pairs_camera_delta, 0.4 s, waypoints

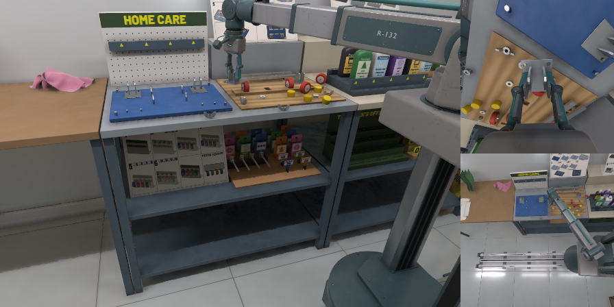R 14 -304 1164, -1 87 49, -78 -31 54, 28. Base. Camera 1202, 1 -87 -49

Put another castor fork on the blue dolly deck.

position x=-91 y=+54 z=-72 rotation rx=+0.7 ry=-44.2 rz=-24.7 grip=-28
